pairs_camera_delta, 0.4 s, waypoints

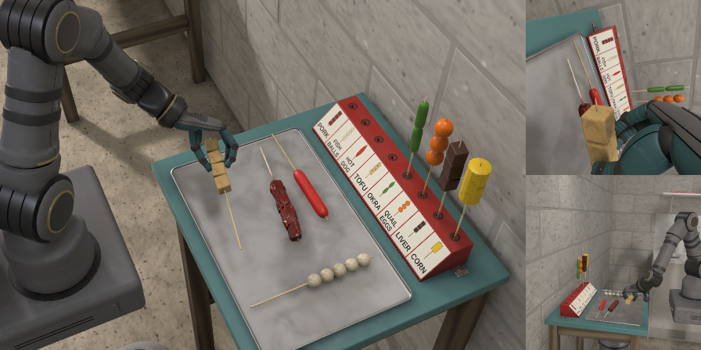R -85 -22 1327, 24 92 30, 96 -27 6, 21, tips 12 23 105, 20 56 105, 5 57 105. Base. Camera 1099, 0 -64 -77

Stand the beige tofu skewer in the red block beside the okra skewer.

position x=+91 y=-65 z=-48 rotation rx=+21.3 ry=+28.7 rz=+8.1 grip=-14 thumb thumb_x=+1 thumb_y=+6 thumb_z=-1 index index_x=+0 index_y=-3 index_z=+0 middle middle_x=+0 middle_y=-2 middle_z=+0 | base forward=+0 left=+0 turn_left=+0.0
